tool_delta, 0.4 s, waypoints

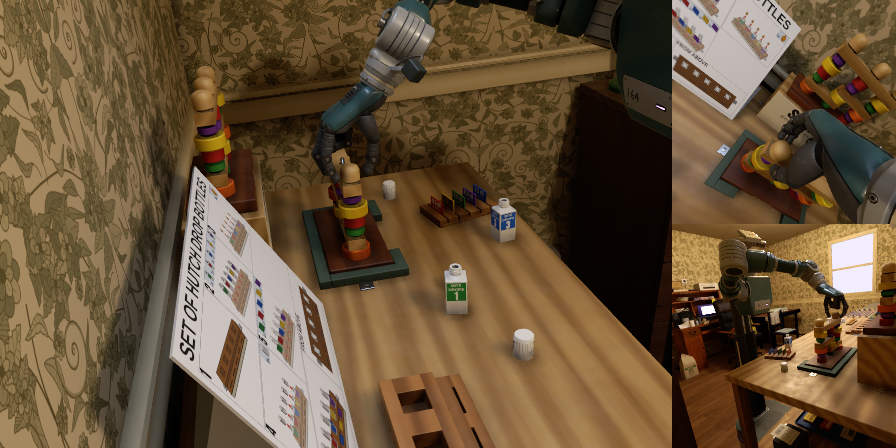R -15 393 955, -1 100 0, -98 0 -20, 40, tips 15 19 124, 24 74 125, 6 74 125, -10 41 62, -22 40 56. Base. Camera 572, -5 45 89, 100 10 0

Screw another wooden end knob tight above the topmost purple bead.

R500501501499500425501t499500500i500500500m500500500r500500503l500500503 B500500500
